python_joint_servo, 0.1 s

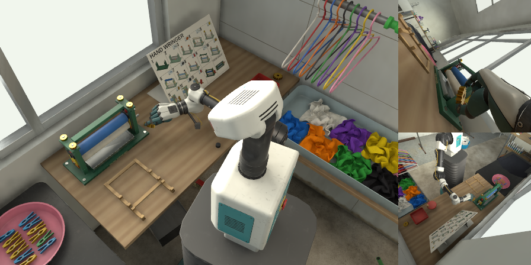R joints 19 38 65 127 -67 -117, 543 -311 76, 69 47 -55, 11 68 73, 25, tips 15 18 124, 16 71 125, 6 45 63, -10 43 56, -22 42 51. Torso joints 364. Base. Camera -99 468 1255, 29 -55 -78, -89 -46 0
arm.servo_j([0.327, 0.667, 1.141, 2.217, -1.165, -2.048])
arm.gripper.move(0.025)
arm.move_thumb(0.015, 0.018, 0.124)
arm.move_index(0.016, 0.071, 0.125)
arm.move_middle(0.006, 0.045, 0.063)
arm.move_ring(-0.010, 0.043, 0.056)
arm.move_little(-0.022, 0.042, 0.051)
torso.move(0.364)
base.move(0.000, 0.000, 0.000)

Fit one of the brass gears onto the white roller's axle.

arm.servo_j([0.327, 0.677, 1.078, 2.333, -1.061, -1.947])
arm.gripper.move(0.010)
arm.move_thumb(0.016, 0.040, 0.120)
arm.move_index(0.018, 0.050, 0.119)
arm.move_ring(-0.011, 0.044, 0.056)
